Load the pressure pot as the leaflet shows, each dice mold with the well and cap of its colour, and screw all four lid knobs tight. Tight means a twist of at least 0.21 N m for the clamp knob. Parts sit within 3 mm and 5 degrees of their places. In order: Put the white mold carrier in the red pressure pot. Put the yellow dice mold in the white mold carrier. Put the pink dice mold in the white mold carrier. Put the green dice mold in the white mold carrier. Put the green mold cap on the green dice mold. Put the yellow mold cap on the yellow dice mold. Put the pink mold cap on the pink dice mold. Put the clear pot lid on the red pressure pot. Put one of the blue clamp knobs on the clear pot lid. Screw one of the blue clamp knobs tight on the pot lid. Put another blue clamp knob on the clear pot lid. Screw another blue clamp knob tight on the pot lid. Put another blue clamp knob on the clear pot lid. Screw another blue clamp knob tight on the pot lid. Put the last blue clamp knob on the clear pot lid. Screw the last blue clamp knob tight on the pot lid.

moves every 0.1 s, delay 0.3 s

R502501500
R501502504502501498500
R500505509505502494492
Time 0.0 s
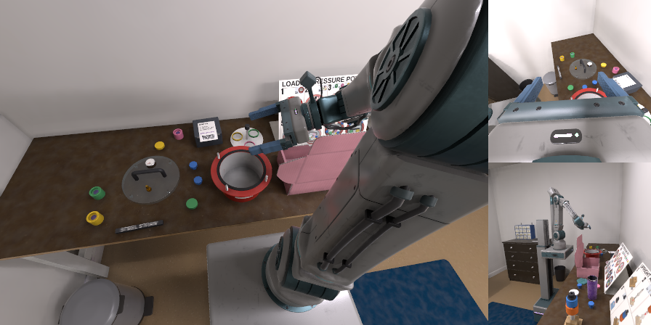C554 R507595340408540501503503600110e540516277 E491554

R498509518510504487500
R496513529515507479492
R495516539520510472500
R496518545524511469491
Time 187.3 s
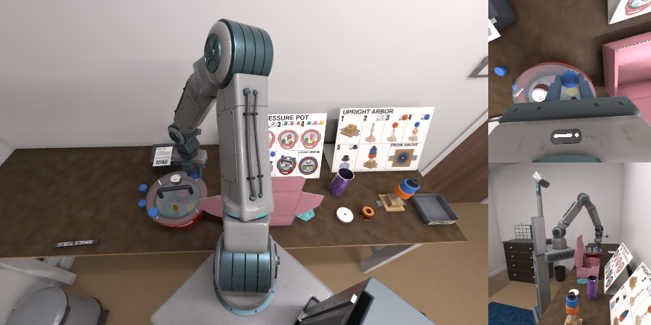C550 R456668374500600500597500475031e500539338 E453550

R502502500499557499500
R502502500499557499500
R502502500499558499500
R503502499498558500500
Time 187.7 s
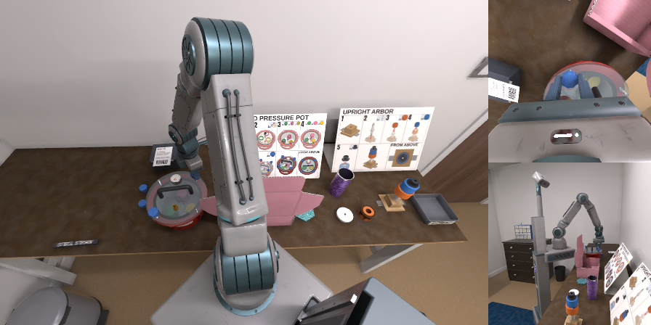C550 R455668374499600500546501411031e492537334 E453550

R503502499498557500500
R503502499498557500500
R503502499498557500500
R503503499498557501500
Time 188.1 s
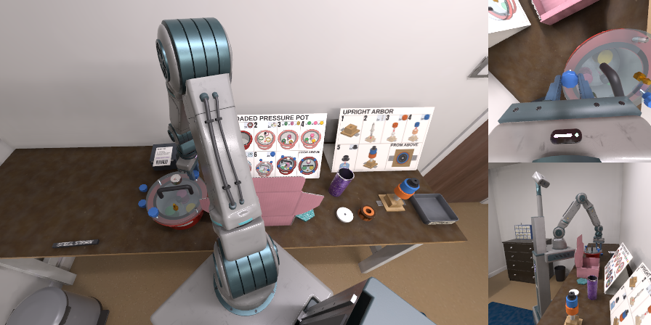C550 R455668374500600501464501407031e484536330 E453550

R502503499498558501500
R502503499498558501500
R502503499499557501500
R502503499499557501500
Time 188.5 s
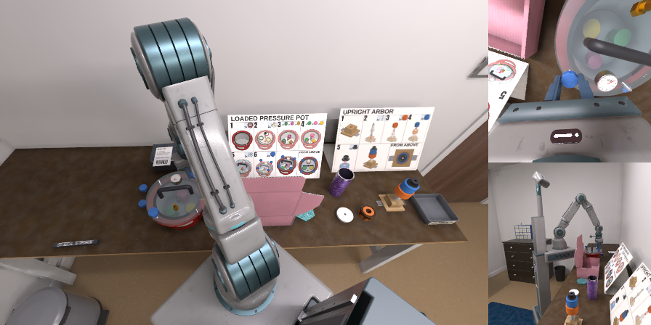C550 R456668374501600501407501464031e476536326 E453550

R502503499500557501500
R502503499500557501500
R502503499500558501500
R502503499500557501500e479511498
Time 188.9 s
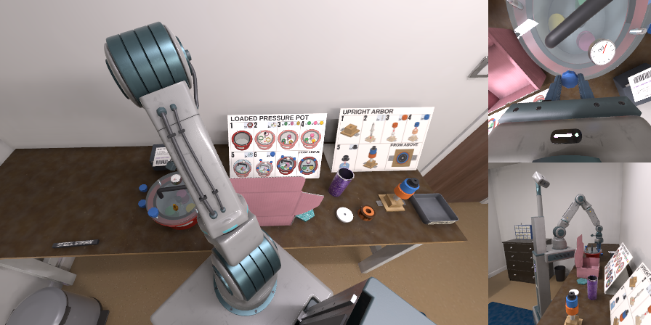C550 R456668374501600500411501545031e469537323 E453550

R502503500500554500500
R502503500500551500500
R502503500500544500500
R502503500500536500500
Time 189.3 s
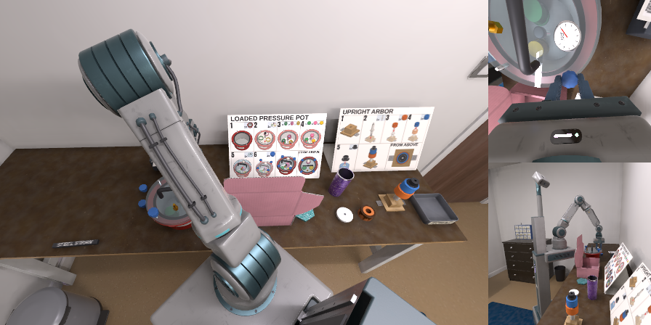C550 R456668374500600500474500597031e462538319 E453550

R502503500500528500500
R502503501500522500500
R502503501500513500500
hold
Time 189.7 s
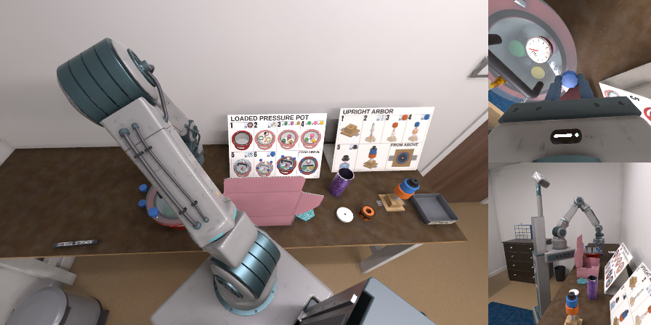C550 R456668374500600500537500593031e456540316 E453550

hold
R502502501500501500517
R502501501
hold
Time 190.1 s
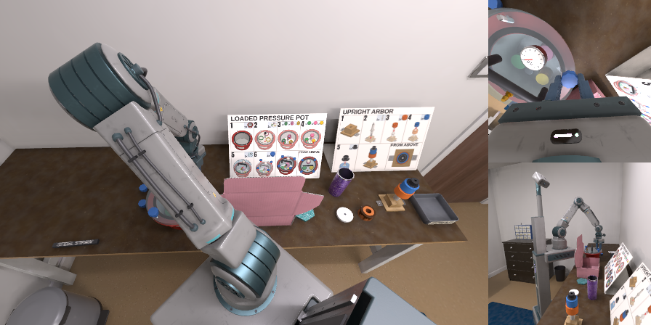C550 R456668374500600500554500584031e454541315 E453550

hold
hold
hold
hold
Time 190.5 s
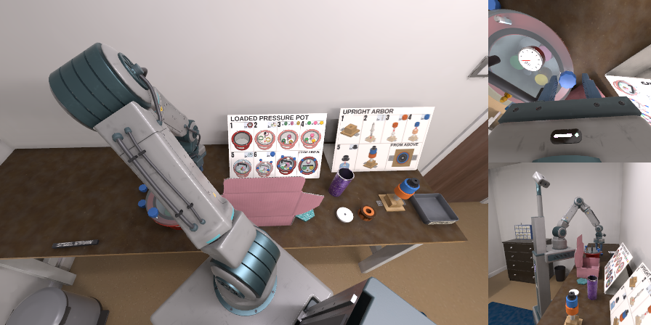C550 R456668374500600500555500583048e454541315 E453550

hold
R500494499
R501488499
R502482500502496501500
R505480501504490501497
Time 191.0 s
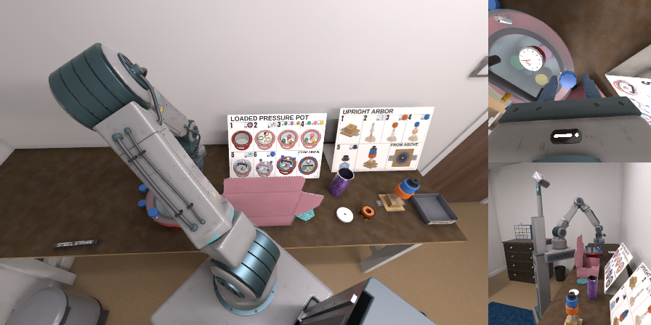C550 R456668374500600500555500583048e454541315 E453550

R508486502508479502500
R512494503512470502500
R516500504514464500500
R518503503513460497500
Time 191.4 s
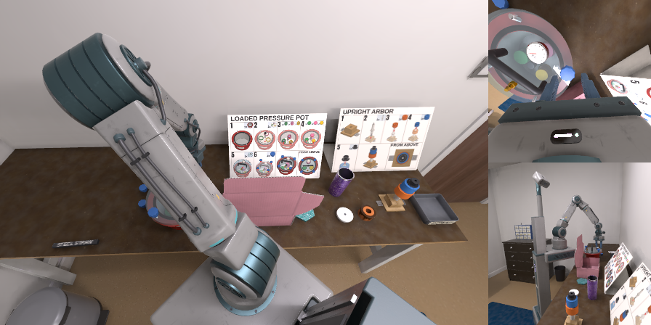C550 R457660374499600504546497589045e458537311 E453550

R520505501511458493500
R523506500509456491496
R524508499506455489500
R526510497504455488500
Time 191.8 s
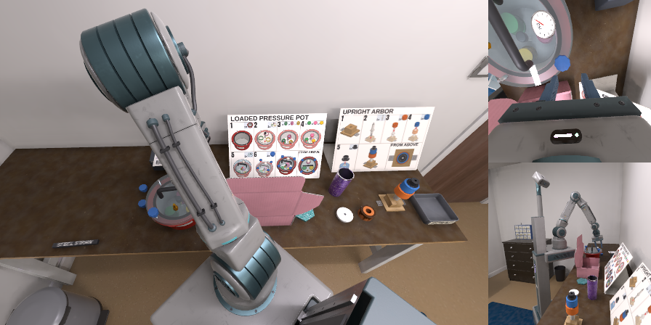C550 R463661376493598520493480598045e471530312 E453550

R525513495501455488500
R525514494497456488500
R524515492493457489500
R521515491489458491500
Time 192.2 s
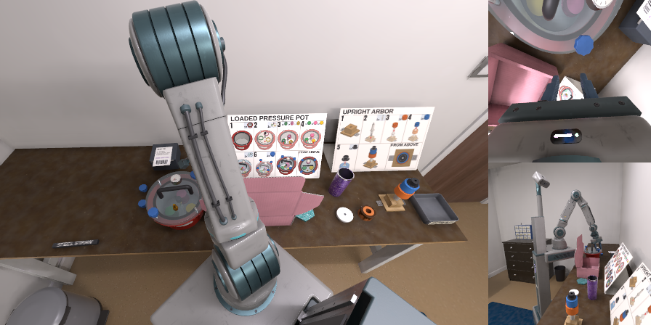C550 R473664375495597523432479571041e483529317 E453550

R518515492488464494500
R515516493490472496500
R509516495494484497500
R504515497497493499500
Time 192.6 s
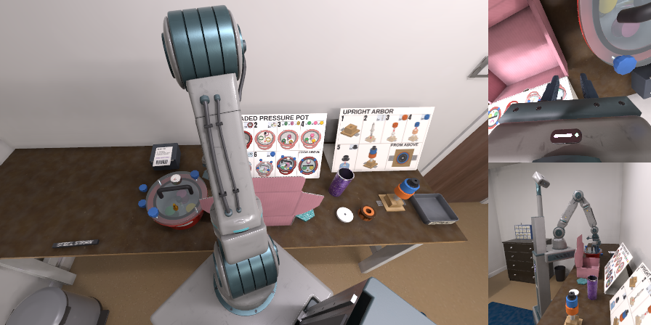C550 R482670372498600509402496518041e489531324 E453550

R502510498
hold
hold
hold
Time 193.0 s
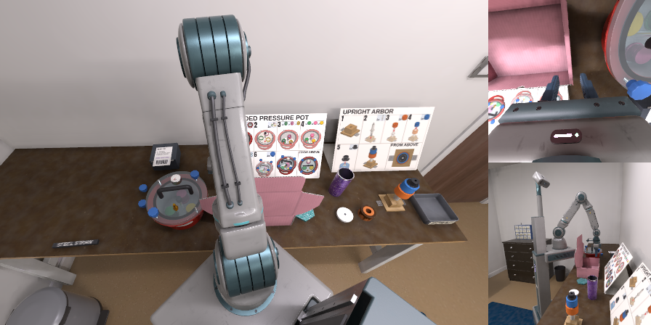C550 R485676370500600500400500497041e492536332 E453550

R500500500500500500500
hold
R501501499
hold
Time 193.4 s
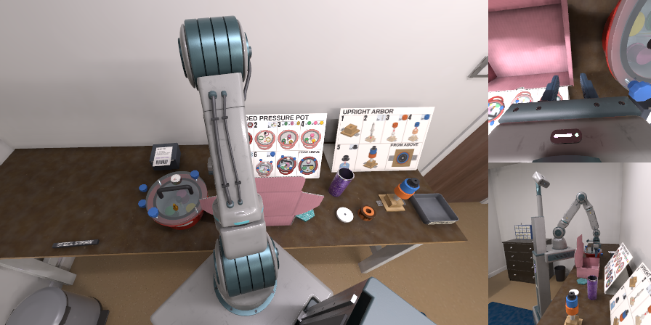C550 R485676370500600500400500497041e492536333 E453550

hold
R500505500
R499511499
R499519499
R500523499
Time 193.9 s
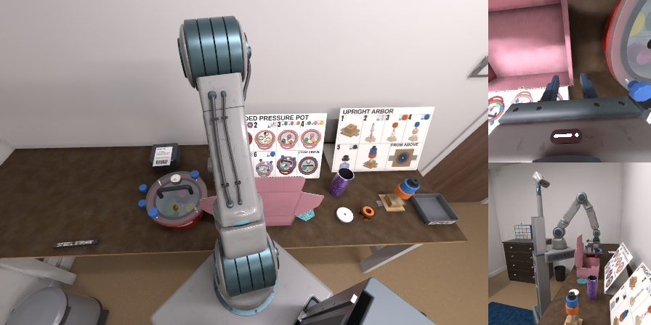C550 R485676370500600500400500497041e492536333 E453550

R500520499
R501514499
R501508499
hold
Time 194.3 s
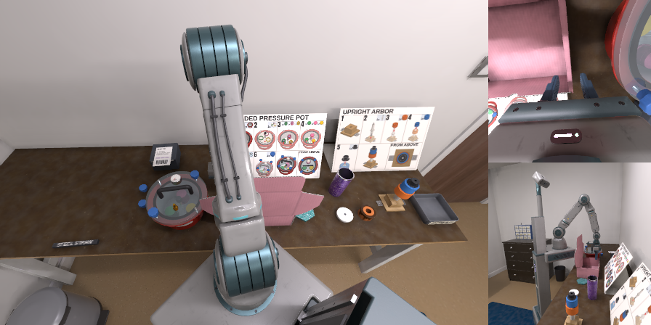C550 R484684370500600500400500497041e490541338 E453550

hold
R501500499500500500495
hold
R501501499500500500495
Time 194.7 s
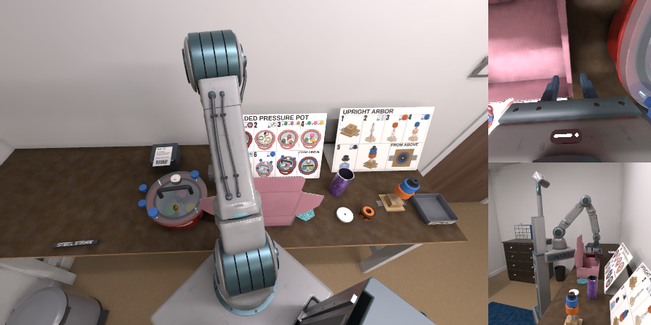C550 R484687370500600500400500497041e490544341 E453550

hold
R501501499500500500495
hold
R501500499500500500495
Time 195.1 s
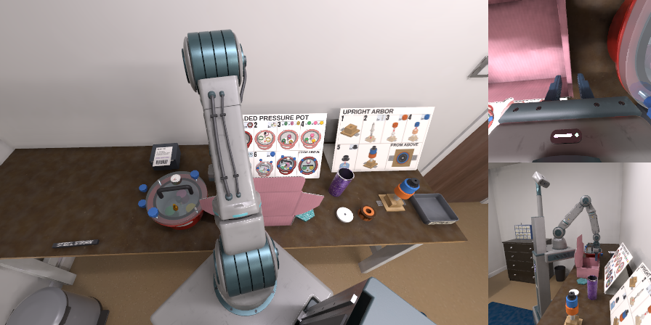C550 R484687370500600500400500497031e490544341 E453550

hold
R501501499500500500495
hold
R501501499500500500495
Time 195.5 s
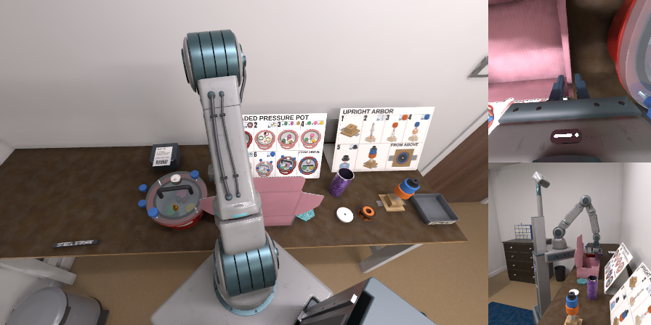C550 R484687370500600500400500497021e490544341 E453550

hold
R501500499500500500497
hold
R501501500500500500497
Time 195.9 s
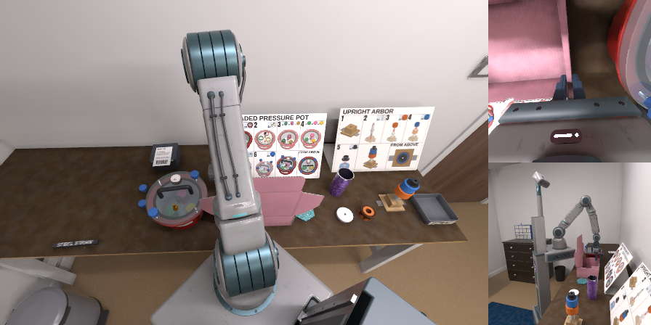C550 R484687370500600500400500497011e490544341 E453550

hold
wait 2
R500500497500499501500
R500500494500497501500
R500501493500497500500
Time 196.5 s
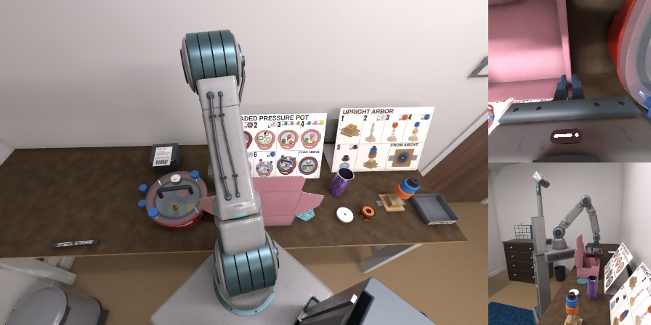C550 R484687370501600500400501497009e489544341 E453550

R500501493500497500500
R499501494500497500500
R500501494500496500500
R500500493500496500500
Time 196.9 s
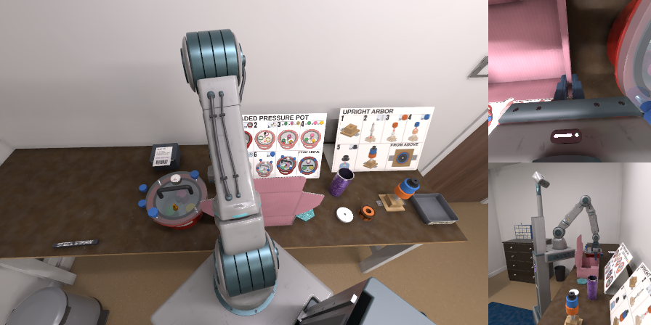C550 R484687368500600500400500494009e489543341 E453550

R500500492500497501500
R500501493500497501500
R501501494500497500500
R500501494500497500500
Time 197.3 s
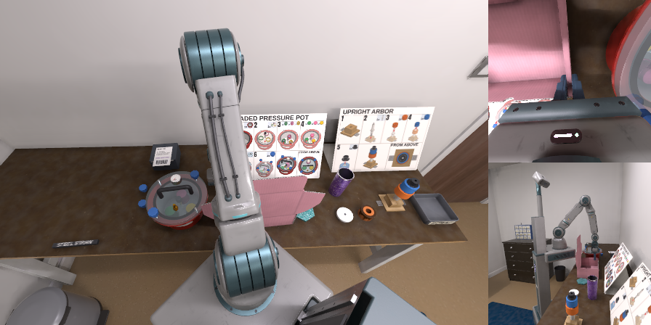C550 R483687366501600500401501488009e489543340 E453550

R500500493500497500500
R501500493500497500500
R500501494500497500500
R500501495500497501500
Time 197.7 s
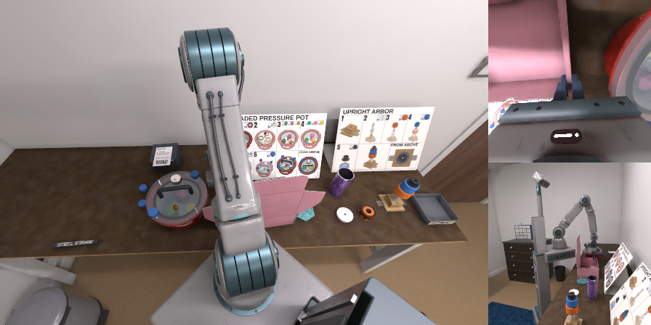C550 R483687363500600500401500484009e489542340 E453550

R501501496
R501501498500499500500
R501501499
hold
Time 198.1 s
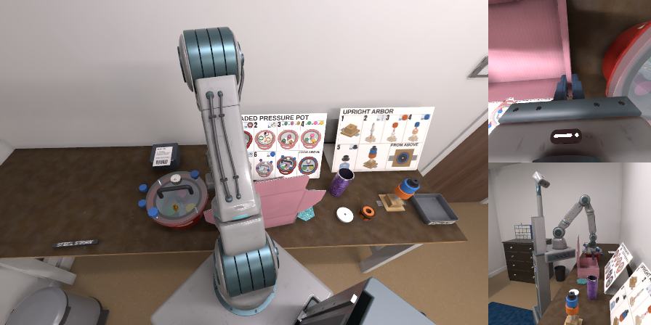C550 R483687361500600500402500480009e489542339 E453550

R501500499500500501527
hold
hold
hold
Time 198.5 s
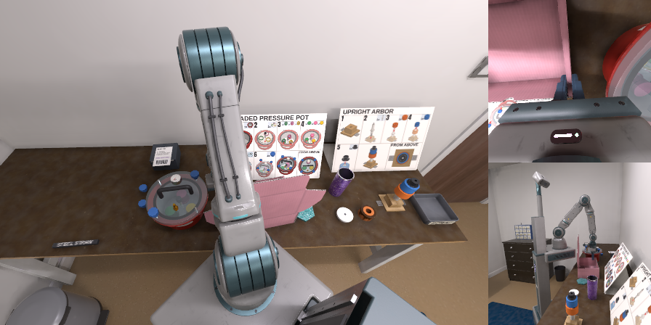C550 R483687361500600500402500480014e489542339 E453550

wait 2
R501495505504499500500
R500488511509497501503
R499475521517494502500
R496463530524492502504
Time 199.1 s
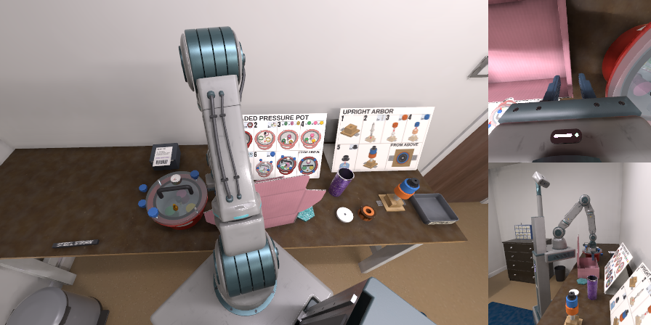C550 R483687361500600500402500480036e489542339 E453550

R488453536528490502500
R477449536529487503504
R461456527525486505500
R447467516518486506503
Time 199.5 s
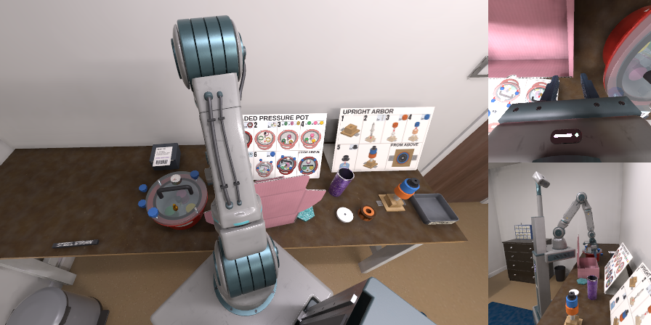C550 R482677370497597522404504473042e489535329 E453550

R436479504510485506500
R432488495505485506503
R432496489502485506500
R432502486500484505503
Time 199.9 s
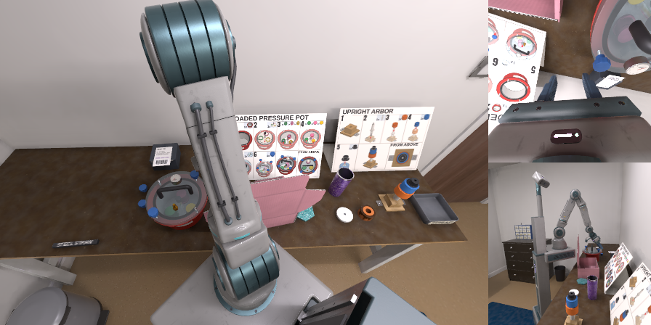C550 R466658382484584552410510457049e485528315 E453550

R434509482499483502500
R437516478497483497500
R442528475491484489500
R448537473486485482500
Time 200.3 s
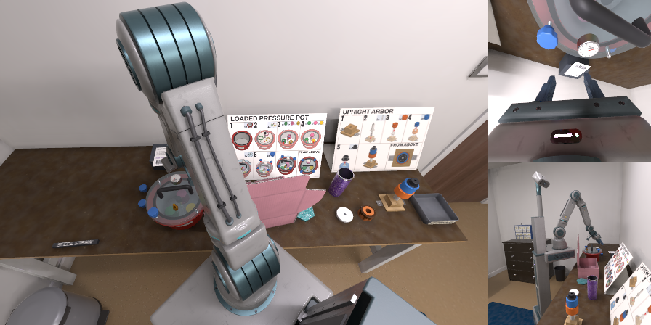C550 R437655379466579551422506438055e479529315 E453550

R456544471481486477500
R462547471479488474500
R472548477481491477500
R481545483485493483500
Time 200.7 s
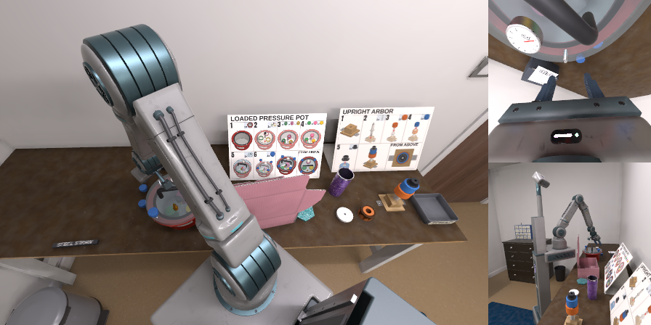C550 R412666370468589532439507421055e463537317 E453550

R492534490491496491500
R498522495496499496500
R501511498499500499500
hold
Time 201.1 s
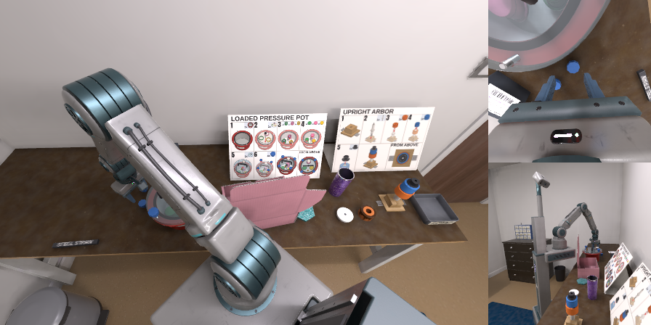C550 R399685361497600504452502412055e444555324 E453550

R501500500
hold
hold
hold
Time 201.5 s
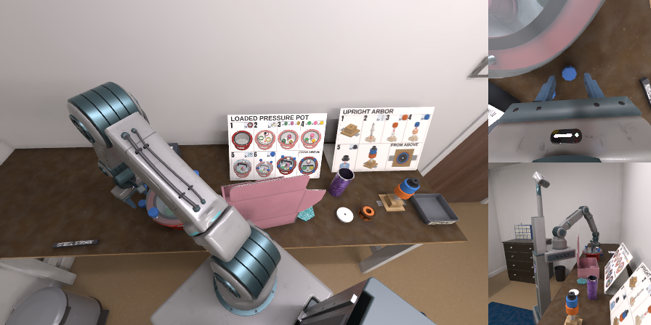C550 R398691360501600500454500411055e441560327 E453550

R501504500
R501509500
R500516500
R500520500
R501519500
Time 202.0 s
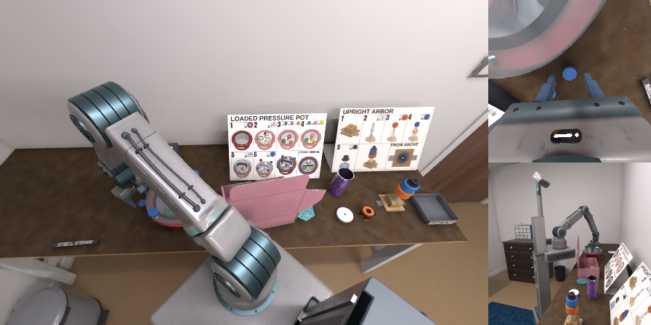C550 R398692360500600500454500411055e441561327 E453550

R501513500
R501506499
hold
hold
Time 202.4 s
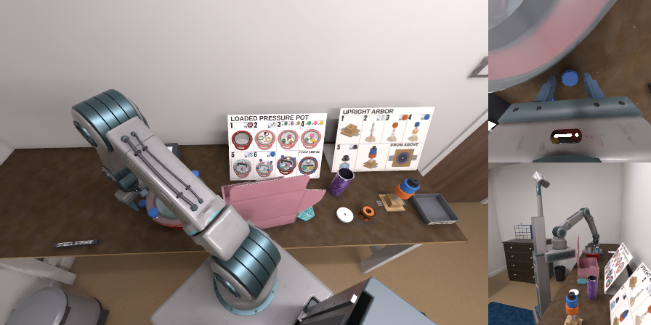C550 R398699361500600500454500411055e438566329 E453550

R501501499500500500460
R501500499500500500460
R501500499500500500460
R501500499500500500469
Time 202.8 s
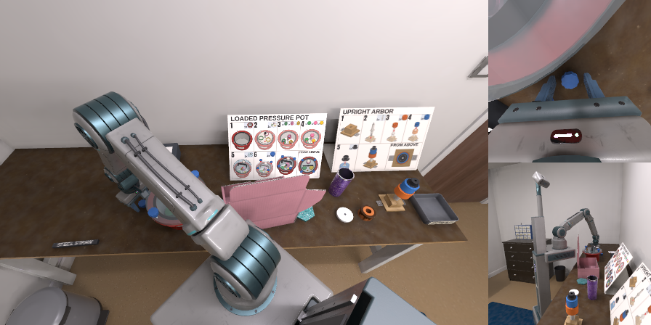C550 R398700361500600500454500411055e438567329 E453550

hold
hold
R501493500
R501484500501499501500
R502469500502496503500
